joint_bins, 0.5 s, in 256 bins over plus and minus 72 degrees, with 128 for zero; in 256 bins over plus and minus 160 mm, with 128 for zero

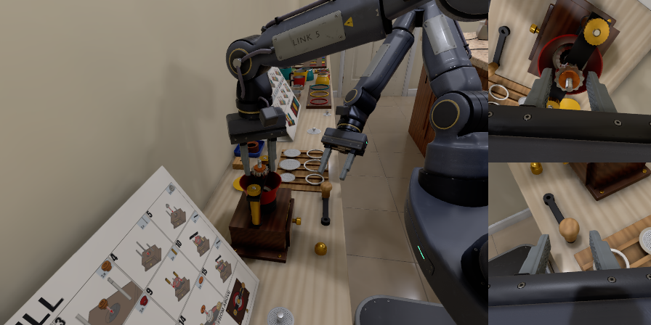R joints 62 28 49 136 37 18 -123, 358 -133 870, 31 70 -64, 91 -40 0, 50. L joints -47 46 -38 74 8 74 128, 516 40 982, 0 0 -100, 92 40 0, 43. Torso joints 459. Base. Camera 394 531 1285, 26 -83 -50, -96 -25 -9

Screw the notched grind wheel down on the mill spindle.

128 128 128 128 128 128 128 115 130 127 131 129 126 127 117 62 128 128 128 128
